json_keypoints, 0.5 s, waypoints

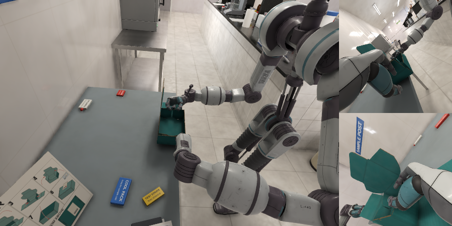R 530 -118 863, 3 100 5, 100 -3 -4, 17, tips 28 31 152, 25 83 153, 9 54 89. L 508 224 888, 12 -44 -89, 3 90 -44, 23, tips 21 -28 154, 22 -88 155, 9 -54 93. Base. Camera 605 800 1575, -4 -78 -63, -100 -1 8
{"right": {"points": [526.0, -238.0, 857.5, 511.3, -117.7, 864.0, 547.8, -118.7, 862.6], "thumb": [27.7, 31.4, 152.0], "index": [25.2, 83.0, 153.1], "middle": [8.7, 53.7, 89.2]}, "left": {"points": [493.2, 276.6, 994.8, 508.9, 243.4, 878.6, 507.5, 204.9, 897.3], "thumb": [21.1, -27.8, 153.6], "index": [22.1, -88.0, 154.9], "middle": [8.7, -54.1, 92.8]}, "base": [0.0, 0.0, 0.000]}

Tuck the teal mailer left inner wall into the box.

{"right": {"points": [528.7, -238.1, 851.2, 503.0, -117.6, 859.1, 561.7, -119.2, 856.9], "thumb": [21.5, 16.9, 153.1], "index": [21.4, 99.0, 154.5], "middle": [8.7, 54.2, 82.7]}, "left": {"points": [493.6, 276.5, 995.3, 509.4, 243.4, 879.0, 508.0, 204.6, 897.9], "thumb": [21.2, -28.0, 153.6], "index": [22.0, -87.9, 154.9], "middle": [8.7, -54.1, 92.9]}}
